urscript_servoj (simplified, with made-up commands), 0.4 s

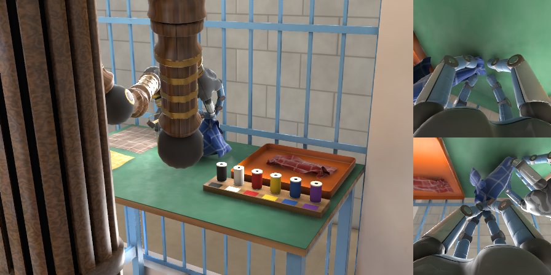R joints -40 12 7 107 -17 -91 -19, 663 45 168, 53 1 -85, 59 72 37, 0, tips 0 -5 180, 12 1 177, 1 9 180, -12 2 179. L joints -44 28 70 83 -5 -99 -67, 673 170 7, 6 -37 -93, -71 63 -30, 40, tips 0 29 178, 30 0 179, 0 -30 178, -30 0 178. Torso joints 515. Base. Camera -643 -750 618, 80 50 -33, 52 -85 -2
right: servoj([-0.6937, 0.2140, 0.1292, 1.8708, -0.3035, -1.5895, -0.3243])
right: rq_move(255)
right: set_thumb([0.000, -0.005, 0.180])
right: set_index([0.012, 0.001, 0.177])
right: set_middle([0.001, 0.009, 0.180])
right: set_ring([-0.012, 0.002, 0.179])
left: servoj([-0.7630, 0.4944, 1.2216, 1.4490, -0.0866, -1.7219, -1.1650])
left: rq_move(203)
left: set_thumb([0.000, 0.029, 0.178])
left: set_index([0.030, 0.000, 0.179])
left: set_middle([0.000, -0.030, 0.178])
left: set_ring([-0.030, 0.000, 0.178])
set_torso([0.515])
set_base([0.000, 0.000, 0.0000])

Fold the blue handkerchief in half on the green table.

right: rq_move(254)
right: set_thumb([0.000, 0.023, 0.161])
right: set_index([-0.019, 0.000, 0.154])
right: set_middle([0.000, -0.029, 0.150])
right: set_ring([0.025, 0.000, 0.151])
left: servoj([-0.7807, 0.4890, 1.2254, 1.4536, -0.0783, -1.7169, -1.1528])
left: rq_move(202)
left: set_thumb([0.000, 0.031, 0.179])
left: set_index([0.031, 0.000, 0.179])
left: set_ring([-0.030, -0.001, 0.178])
